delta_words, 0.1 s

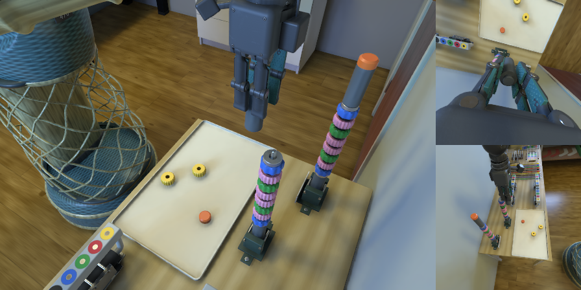R 53 286 346, 0 100 0, 56 -1 83, 26. Camera 663, -1 75 66, 100 2 0

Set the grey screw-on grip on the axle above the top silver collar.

R right 24 up 20 near 37 ccw 5 close 9
